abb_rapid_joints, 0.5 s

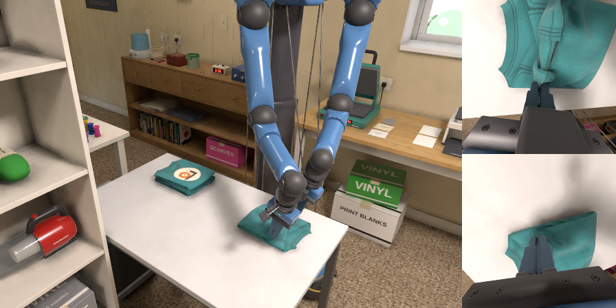R joints 4 22 62 -5 -97 -128, 507 -261 58, -24 -7 -97, -80 -55 24, 5. L joints -40 24 59 14 -82 -18, 424 -141 59, -15 -19 -97, -80 -55 24, 7. Torso joints 806. Base. Camera 1329 -667 823, -84 26 -47, 28 96 2
T_ROB_R: MoveAbsJ [3.6,21.9,61.6,-4.9,-97.1,-127.7], vmax, fine, tool0;
T_ROB_R: g_MoveTo 4.5;
T_ROB_L: MoveAbsJ [-39.5,24.0,58.5,14.5,-82.5,-17.5], vmax, fine, tool0;
T_ROB_L: g_MoveTo 6.6;
Set_torso [806.0];
Set_base [0.0,0.0,0.0];

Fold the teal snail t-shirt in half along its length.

T_ROB_R: MoveAbsJ [-0.2,33.9,35.0,-10.4,-90.3,-121.5], vmax, fine, tool0;
T_ROB_R: g_MoveTo 0.0;
T_ROB_L: MoveAbsJ [-34.5,32.4,37.8,23.6,-77.3,-27.1], vmax, fine, tool0;
T_ROB_L: g_MoveTo 6.4;
Set_base [-0.1,0.0,0.0];
